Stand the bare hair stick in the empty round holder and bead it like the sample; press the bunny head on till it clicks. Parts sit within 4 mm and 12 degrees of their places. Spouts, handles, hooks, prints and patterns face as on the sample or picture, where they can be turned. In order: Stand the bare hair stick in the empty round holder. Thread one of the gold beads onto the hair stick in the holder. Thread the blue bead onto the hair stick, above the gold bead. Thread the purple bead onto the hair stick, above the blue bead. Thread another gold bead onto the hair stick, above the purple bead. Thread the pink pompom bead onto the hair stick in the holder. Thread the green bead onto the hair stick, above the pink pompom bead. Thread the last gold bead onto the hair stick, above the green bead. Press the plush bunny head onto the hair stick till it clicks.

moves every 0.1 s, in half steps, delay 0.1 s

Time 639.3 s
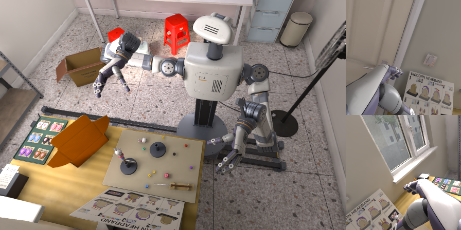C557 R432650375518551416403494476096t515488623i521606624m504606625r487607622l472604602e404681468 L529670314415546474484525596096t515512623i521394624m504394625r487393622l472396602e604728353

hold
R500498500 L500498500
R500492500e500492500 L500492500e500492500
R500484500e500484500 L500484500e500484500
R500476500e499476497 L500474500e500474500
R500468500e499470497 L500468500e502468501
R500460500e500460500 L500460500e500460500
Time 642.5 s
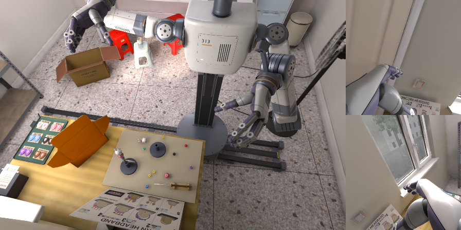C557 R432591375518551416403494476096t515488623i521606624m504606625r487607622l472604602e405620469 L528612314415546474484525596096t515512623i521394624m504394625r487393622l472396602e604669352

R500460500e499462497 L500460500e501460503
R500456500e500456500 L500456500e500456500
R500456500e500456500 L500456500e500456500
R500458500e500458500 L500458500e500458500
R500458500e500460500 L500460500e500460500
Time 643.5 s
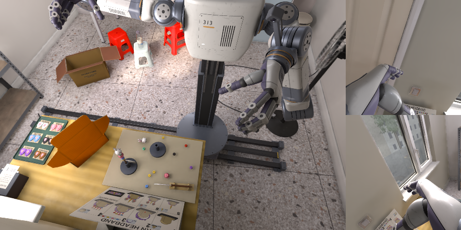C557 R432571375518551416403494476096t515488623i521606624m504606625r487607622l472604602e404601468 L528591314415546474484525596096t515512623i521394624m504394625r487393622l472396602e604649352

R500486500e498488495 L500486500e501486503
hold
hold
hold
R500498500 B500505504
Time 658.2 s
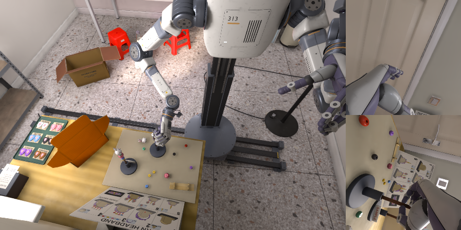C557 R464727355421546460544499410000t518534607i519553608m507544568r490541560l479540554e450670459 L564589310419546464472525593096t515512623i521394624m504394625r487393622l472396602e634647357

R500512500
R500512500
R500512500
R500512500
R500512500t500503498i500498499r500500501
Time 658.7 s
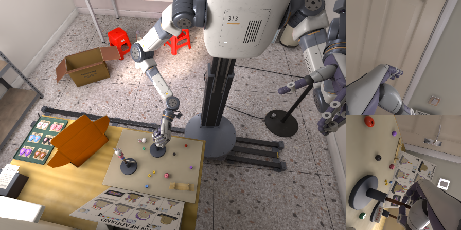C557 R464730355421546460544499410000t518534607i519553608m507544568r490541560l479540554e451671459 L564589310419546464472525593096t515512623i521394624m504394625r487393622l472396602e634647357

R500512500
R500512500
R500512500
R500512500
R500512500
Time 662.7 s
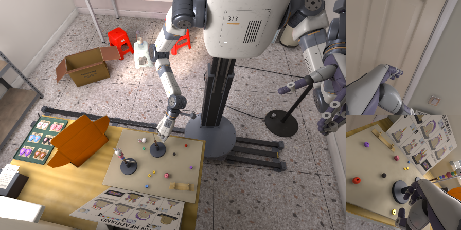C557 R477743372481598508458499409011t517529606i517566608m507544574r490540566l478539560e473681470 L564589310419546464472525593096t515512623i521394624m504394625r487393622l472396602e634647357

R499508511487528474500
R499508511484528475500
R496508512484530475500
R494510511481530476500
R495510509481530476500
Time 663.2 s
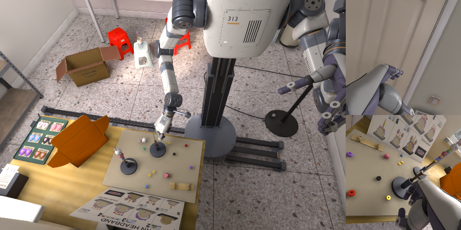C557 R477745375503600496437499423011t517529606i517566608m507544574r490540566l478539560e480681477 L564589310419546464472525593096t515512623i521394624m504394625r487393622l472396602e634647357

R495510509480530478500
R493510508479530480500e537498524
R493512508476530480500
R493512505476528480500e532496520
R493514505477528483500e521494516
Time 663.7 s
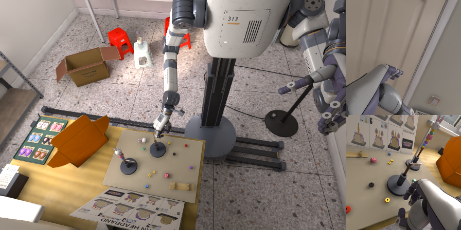C557 R477748376517595475419499441011t517529606i517566608m507544574r490540566l478539560e489680483 L564589310419546464472525593096t515512623i521394624m504394625r487393622l472396602e634647357

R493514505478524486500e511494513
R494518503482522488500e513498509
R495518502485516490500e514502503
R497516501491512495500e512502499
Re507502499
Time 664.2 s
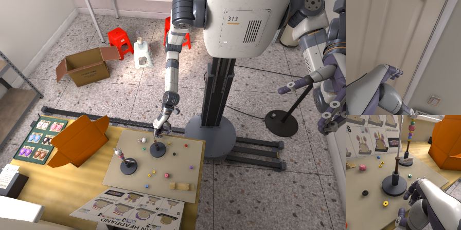C557 R475751376521589459411500455011t517529606i517566608m507544574r490540566l478539560e492680485 L564589310419546464472525593096t515512623i521394624m504394625r487393622l472396602e634647357

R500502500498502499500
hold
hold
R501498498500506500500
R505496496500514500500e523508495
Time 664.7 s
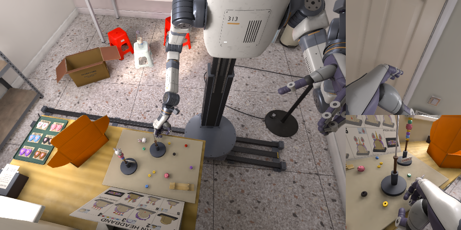C557 R475752376520588458410500457011t517529606i517566608m507544574r490540566l478539560e493680484 L564589310419546464472525593096t515512623i521394624m504394625r487393622l472396602e634647357

R509494491500522500500e532512488
R513494489500528500500e536516481
R515496485500534500500e544520474
R516498484502538501500e546522466
R517500482502538501500e543522459
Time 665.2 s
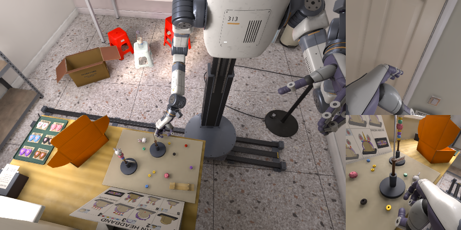C557 R478751373509588454402500481011t517529606i517566608m507544574r490540566l478539560e502684479 L564589310419546464472525593096t515512623i521394624m504394625r487393622l472396602e634647357

R518500480500538500500e537522456
R518500480500538500500e532520454
R518500480500540500500e525520450
R517500482500538500500e520520447
R517502482500538500500e517518448
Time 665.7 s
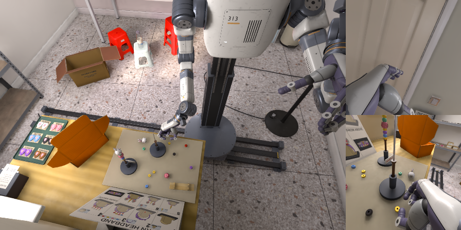C557 R481751368494588453401500514011t517529606i517566608m507544574r490540566l478539560e510689468 L564589310419546464472525593096t515512623i521394624m504394625r487393622l472396602e634647357

R513504484500534500500e509516450
R512504486500528500500e501512453
R507506490502522501500e497510464
R506506494502516501500e495506472
hold
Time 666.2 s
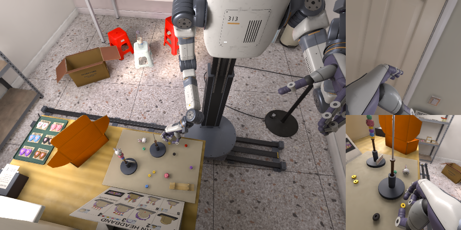C557 R483752365483588456407500536011t517529606i517566608m507544574r490540566l478539560e510692458 L564589310419546464472525593096t515512623i521394624m504394625r487393622l472396602e634647357

hold
hold
R495512502e489502499
R489522503e477502497
R487526502498500499500e472502496
R490522501e473502495
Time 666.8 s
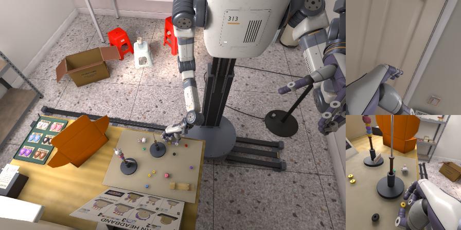C557 R482755365482588456407500537011t517529606i517566608m507544574r490540566l478539560e507692457 L564589310419546464472525593096t515512623i521394624m504394625r487393622l472396602e634647357

R495516502e476502494
R497510501e479500493
Re488500496
R500504500i500499500
hold
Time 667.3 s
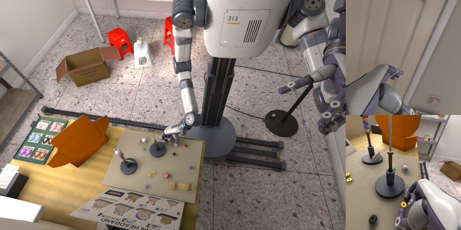C557 R481757366483588456407500537011t517529606i517566607m507544574r490540566l478539560e503692456 L564589310419546464472525593096t515512623i521394624m504394625r487393622l472396602e634647357

Rt500500501
Ri500499501
Rt500505501i500495501
Rt500505500
Ri501495500
Ri501494500
hold
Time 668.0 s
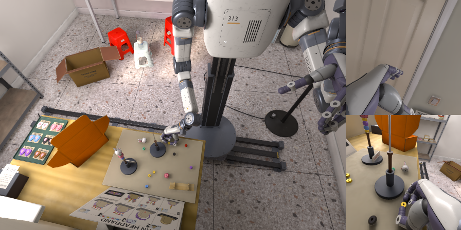C557 R481757366482588456407500537005t518533606i518561608m507544574r490540566l478539560e503692456 L564589310419546464472525593096t515512623i521394624m504394625r487393622l472396602e634647357

Rt500497500i501495500
Rt500496500i500494499
hold
Ri500495500
Rt500501500i500499500
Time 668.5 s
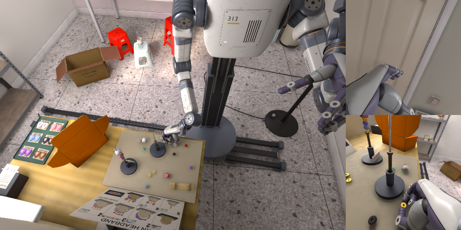C557 R481757366482588456407500537005t518530606i519556608m507544574r490540566l478539560e503692456 L564589310419546464472525593096t515512623i521394624m504394625r487393622l472396602e634647357

Rt500504499i500498498m500500498r500500498l501500498
Rm500500497r500500497
R503500499t500504498i501496498l501500497
R502494501t500503499m500500497r500500497l501500497e489500499
R500482500t500502499i501496499m500500497r500500497e484498500
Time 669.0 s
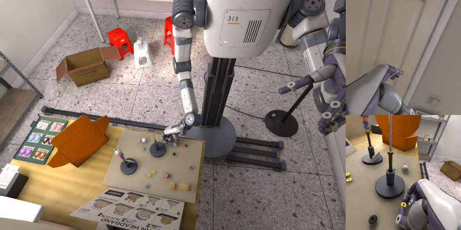C557 R481757366483588456407500537003t518533606i519557608m507544571r490540564l479539557e502692456 L564589310419546464472525593096t515512623i521394624m504394625r487393622l472396602e634647357

R496466498t499500500i500497499m500500497r500500497l500500498e484498505
R492448498500498500500t499500499m500500497r500501498l500501499
R483430498501494498500i500496498m500500499
R475412496501492498500
R467400498500490500500e464492517
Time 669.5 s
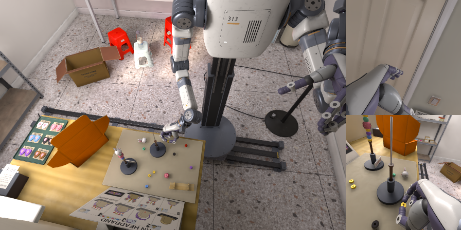C557 R479745365484588456406501535003t518532606i518556608m507544567r490541560l479540555e498691459 L564589310419546464472525593096t515512623i521394624m504394625r487393622l472396602e634647357

R465396497500490500500e459492512
R462392495497490501500e458492507
R462394491498490499500t500502499e462492495
R465396485499490502500t500501499e461496483
R470404479499490502500t500502499r500501500e463498471
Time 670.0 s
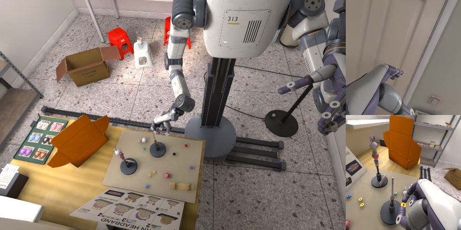C557 R471719364489588454404501527003t518532606i518556608m507544568r490541560l479540555e488690460 L564589310419546464472525593096t515512623i521394624m504394625r487393622l472396602e634647357

R474416472499490502500t500501499e466500461
R482440470502490501500
R487464470502490501500
R495486477502492501500
R497504489
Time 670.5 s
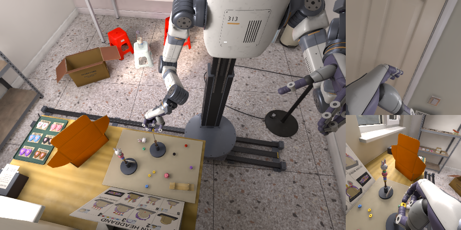C557 R466703357492588454402500518003t518532606i518556608m507544568r490541560l479540555e482690452 L564589310419546464472525593096t515512623i521394624m504394625r487393622l472396602e634647357

R499510497
R500512500
R500508500
hold
hold
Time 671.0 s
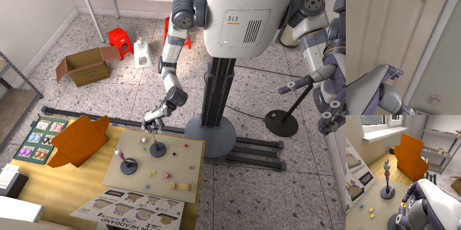C557 R466705356492588454401500517003t518532606i518556608m507544568r490541560l479540555e482690452 L564589310419546464472525593096t515512623i521394624m504394625r487393622l472396602e634647357

hold
hold
R498502499
R498506499
R498508499
R500508500
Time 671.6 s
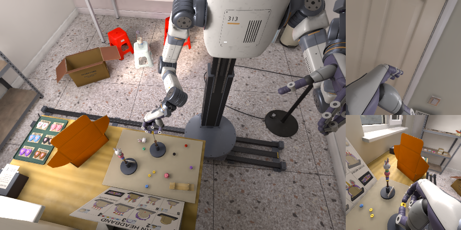C557 R465706356492588454402500517003t518532606i518556608m507544568r490541560l479540555e482690453 L564589310419546464472525593096t515512623i521394624m504394625r487393622l472396602e634647357

R500508500
R500508500
R500508500
R500510500
R502512501
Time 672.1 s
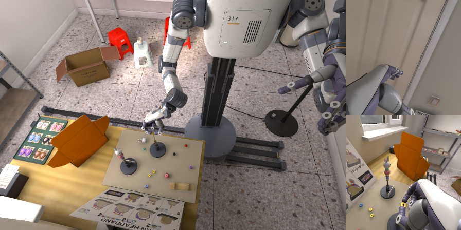C557 R465708356492588454401500517003t518532606i518556608m507544568r490541560l479540555e483690453 L564589310419546464472525593096t515512623i521394624m504394625r487393622l472396602e634647357

R502510501
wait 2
R500500500
hold
R500502500
R500510500
R500520500
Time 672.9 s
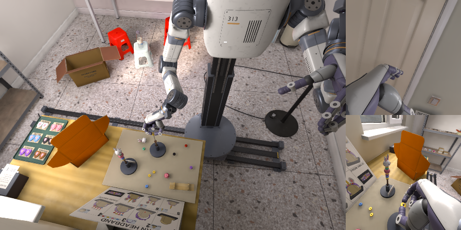C557 R465710356492588454402500517003t518532606i518556608m507544568r490541560l479540555e483690454 L564589310419546464472525593096t515512623i521394624m504394625r487393622l472396602e634647357

R500534500e497496510
R500544500
R500550500
R499552502
R499550502
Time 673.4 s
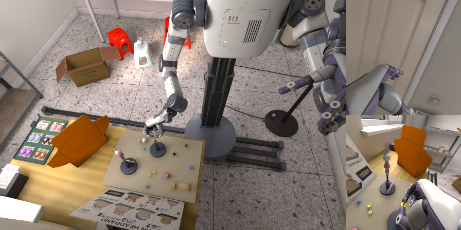C557 R465719356492588454401500517003t518532606i518556608m507544568r490541560l479540555e484689456 L564589310419546464472525593096t515512623i521394624m504394625r487393622l472396602e634647357

R499544502
R500532500
R500522500
hold
hold
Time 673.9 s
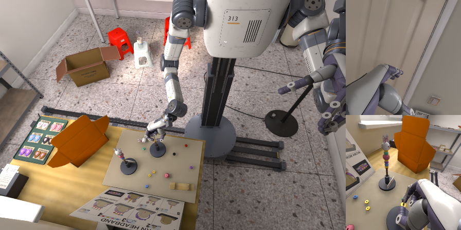C557 R465728357492588454401500517003t518532606i518556608m507544568r490541560l479540555e485690457 L564589310419546464472525593096t515512623i521394624m504394625r487393622l472396602e634647357

hold
Rt499501499i501498498
Rt499500500i500499500
Rt500499500i500501500
Rt500496500i499503500
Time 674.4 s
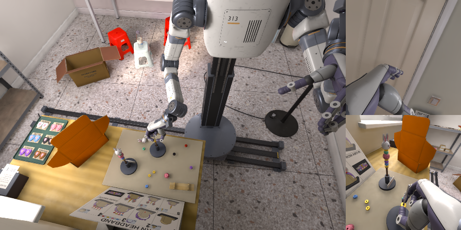C557 R465728357492588454401500517004t518532606i518557608m507544568r490541560l479540555e485690457 L564589310419546464472525593096t515512623i521394624m504394625r487393622l472396602e634647357

Rt500494500i499505500
Rt500494501i499509500m500500502r500500502l500500502
Rt500499500m500500505r500498503l500499503
Ri500504500m499500505r500498503
R501500503i500501499m499500504r500499503l500499502e492498502
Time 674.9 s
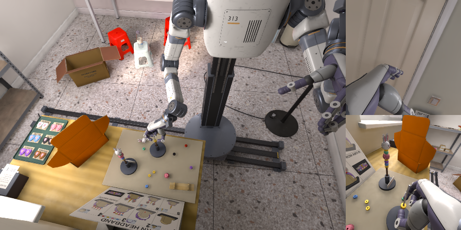C557 R465728357492588454401500517013t518527607i517566608m507544572r490540563l479539557e485690457 L564589310419546464472525593096t515512623i521394624m504394625r487393622l472396602e634647357

R507500517l500500502
R517502532
R536502535m500500501r500501501
R552502526502500501500
R565504501e526510489
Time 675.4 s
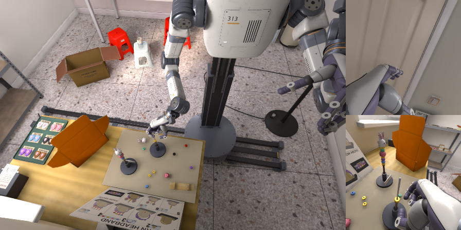C557 R471728363492589454401500517013t518528606i517566607m506544574r490540566l479539559e488689462 L564589310419546464472525593096t515512623i521394624m504394625r487393622l472396602e634647357

R571508475504502502500e510514456
R560514444e505518428
R546520423504498502500e496514407
R522526405504496502500e494510399
R500526395504494502500e497504396
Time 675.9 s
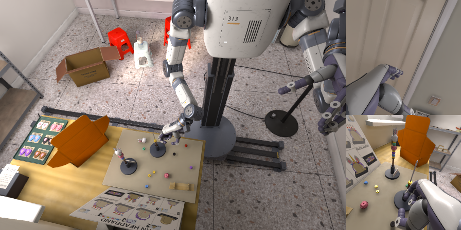C557 R484732349490589456401497517013t518528606i517566607m506544574r490541566l479539559e489692445 L564589310419546464472525593096t515512623i521394624m504394625r487393622l472396602e634647357

R476530394503494499500e500500404
R460532397504494497500e494494410
R444534401504494497500e484488416
R433532409504494497500e484482421
R424536413504492497500e488480425
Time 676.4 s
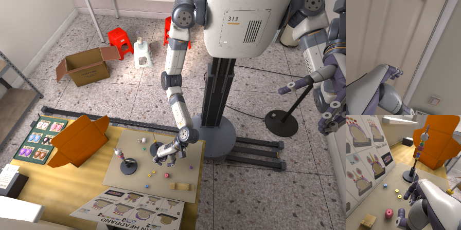C557 R474740324493591459401498512013t518528606i517566607m506544574r490541566l479539559e487690422 L564589310419546464472525593096t515512623i521394624m504394625r487393622l472396602e634647357

R424538422505492496500
R429538434505494496500
R434536446504496497500
R451534464503498499500
R469530478503498499500
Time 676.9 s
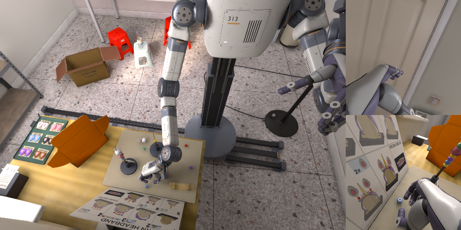C557 R458750308497592462400500507013t518528606i517566607m506544574r490541566l479539559e484684406 L564589310419546464472525593096t515512623i521394624m504394625r487393622l472396602e634647357

R486518492
hold
hold
R500500500
hold
hold
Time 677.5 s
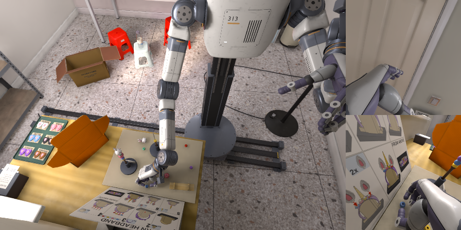C557 R456752307497593463400500507013t518528606i517566607m506544574r490541566l479539559e484683403 L564589310419546464472525593096t515512623i521394624m504394625r487393622l472396602e634647357

R496510500
R490520501
R490524501
R493522501
R496516500
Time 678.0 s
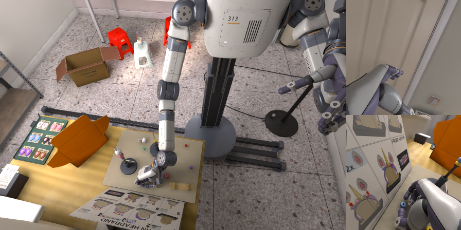C557 R454755307497593463400500507013t518528606i517566607m506544574r490541566l479539559e485683402 L564589310419546464472525593096t515512623i521394624m504394625r487393622l472396602e634647357

R498510499
hold
R500502500
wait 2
Rt500505500i501495500
hold
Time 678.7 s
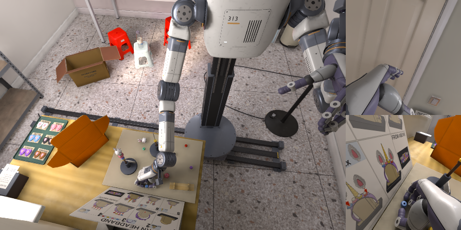C557 R454757307498593463400500507012t518528606i517566607m506544574r490541566l479539559e485682401 L564589310419546464472525593096t515512623i521394624m504394625r487393622l472396602e634647357

hold
Ri500495500
hold
Rt500498500i500498500
Rt500500499i500499499m500500499
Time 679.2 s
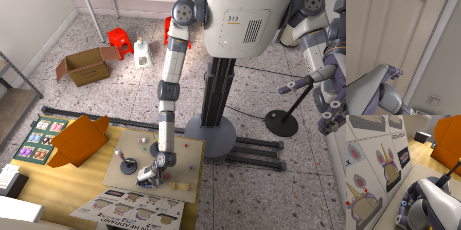C557 R454757307497593463400500507005t518532606i518560608m506544574r490541566l479539559e485682401 L564589310419546464472525593096t515512623i521394624m504394625r487393622l472396602e634647357

Rt500502498i500498498m500500497r500500497l500500497
R500498500l501500497
R500492500t500503499i501497499m500500497
R500480504t499501500i500498500m500500497r499500497l501501498
R500466513m500500497
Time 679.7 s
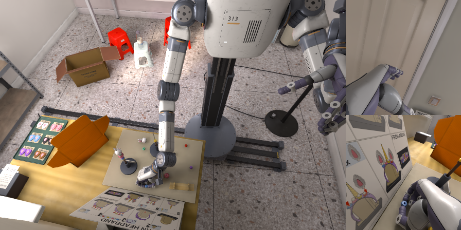C557 R454756307497593463400500507004t518533605i518560607m506544571r491540563l479539556e485683402 L564589310419546464472525593096t515512623i521394624m504394625r487393622l472396602e634647357

R498448529501498498500m500500497l500501498
R497432544m500500499r500501499e465518570
R497418560500498500500t501500500e461516581
R500410568500498500500e461512584
R501408573500498500500t501502500i501496499e467508582
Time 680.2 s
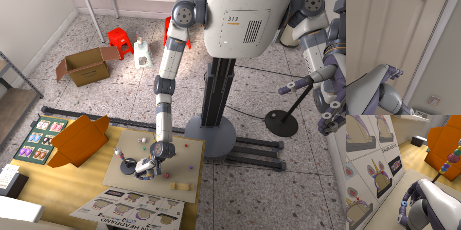C557 R454741317498593463400500506004t518533606i518560608m506544568r490541560l479540554e477687419 L564589310419546464472525593096t515512623i521394624m504394625r487393622l472396602e634647357

R506406574500498500500i501496498m500500499r500500499e467502578
R511408576499498502500t500503499i501496498l500500499
R514410578t500504498i501495498m500501498r500501498
R520414581m500501498l500501498
R526416582500502500500r500501498e485496560
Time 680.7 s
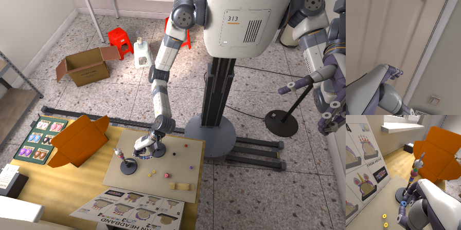C557 R456718336498592462400500504004t518533606i519559608m506544566r490542559l478541553e471687437 L564589310419546464472525593096t515512623i521394624m504394625r487393622l472396602e634647357

R531426581t500503499i500496498m500500499e489496553
R534440575e498496546
R534460564503502499500e505500537
R529482548503504499500e508502527
R520500529
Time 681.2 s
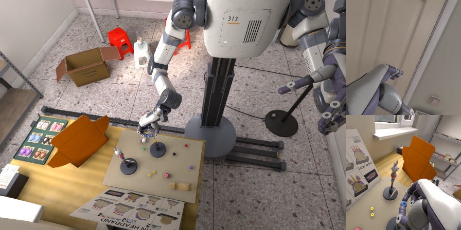C557 R464703354498593462400500506004t518533606i518559608m506544565r490542557l478541552e470686448 L564589310419546464472525593096t515512623i521394624m504394625r487393622l472396602e634647357

R509510512
R504514502t500501499i500497498m500500501r500500501l500499501
R501512498m500500502r500500502
Rr500499502l501499502
R500504500i501497499
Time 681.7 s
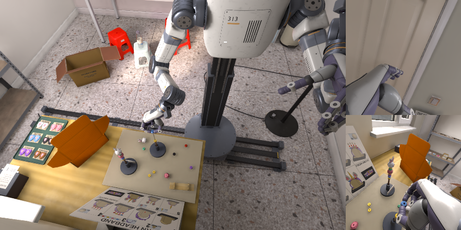C557 R466705357497593463400500507004t518533606i518559608m506544566r490542559l478540553e472686450 L564589310419546464472525593096t515512623i521394624m504394625r487393622l472396602e634647357

hold
hold
hold
hold
R500502500
R501504498m500499501r500500501l500500501
